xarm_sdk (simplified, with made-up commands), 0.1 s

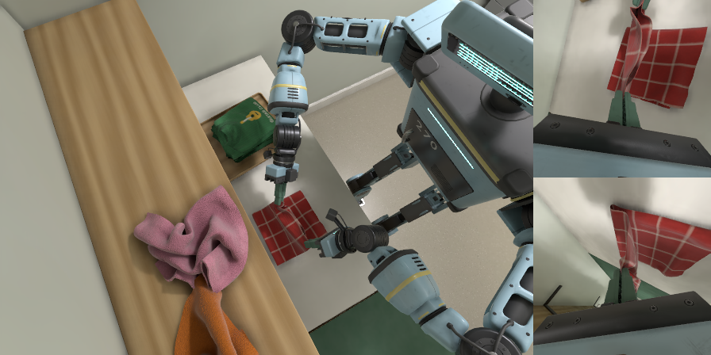R 521 -101 120, 42 68 -60, -77 -9 -63, 2. L 495 60 120, 55 -30 -78, -83 -12 -54, 2. Base. Camera 670 116 1044, -15 -31 -94, -91 42 0
right.set_servo_cartesian([521.3, -101.4, 120.4, -133.5, 28.9, -56.0])
right.set_gripper_position(15)
left.set_servo_cartesian([495.1, 60.2, 120.4, -145.2, -18.4, -94.4])
left.set_gripper_position(17)
base.move(0.0, 0.0, 0.0)

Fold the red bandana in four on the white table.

right.set_servo_cartesian([500.0, -104.6, 101.8, -133.5, 28.9, -55.5])
right.set_gripper_position(0)
left.set_servo_cartesian([473.2, 56.4, 101.8, -146.9, -17.5, -92.9])
left.set_gripper_position(0)
base.move(0.0, 0.1, 0.0)
